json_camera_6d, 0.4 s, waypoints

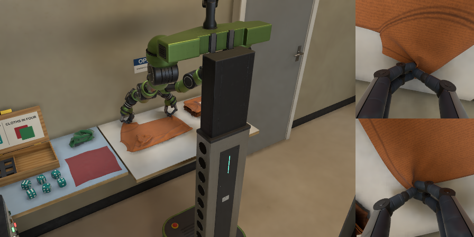R -52 -28 2296, 1 85 52, -96 15 -23, 0, tips 0 -3 139, 12 8 144, -12 2 142. L -366 26 2210, -8 72 69, -80 37 -48, 0, tips 0 3 140, 12 -7 143, -12 -7 144. Base. Camera 1981, -1 -85 -52
{"right": {"position": [-0.052, -0.028, 2.296], "rotation": [0.279, 0.499, -0.820, -0.960, 0.151, -0.235], "gripper": 0.000, "thumb": [0.000, -0.003, 0.139], "index": [0.012, 0.008, 0.144], "middle": [-0.012, 0.002, 0.142]}, "left": {"position": [-0.366, 0.026, 2.210], "rotation": [0.599, 0.592, -0.539, -0.796, 0.371, -0.477], "gripper": 0.000, "thumb": [0.000, 0.003, 0.140], "index": [0.012, -0.007, 0.143], "middle": [-0.012, -0.007, 0.144]}, "base": [0.000, 0.000, 0.000]}

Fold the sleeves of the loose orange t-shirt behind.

{"right": {"position": [-0.053, -0.026, 2.297], "rotation": [0.279, 0.500, -0.820, -0.960, 0.151, -0.234], "gripper": 0.000, "thumb": [0.000, 0.013, 0.130], "index": [0.012, -0.010, 0.136], "middle": [-0.012, -0.010, 0.136]}, "left": {"position": [-0.367, 0.029, 2.212], "rotation": [0.599, 0.591, -0.540, -0.797, 0.371, -0.478], "gripper": 0.000, "thumb": [0.000, -0.015, 0.129], "index": [0.012, 0.010, 0.135], "middle": [-0.012, 0.011, 0.135]}, "base": [0.000, 0.000, 0.000]}
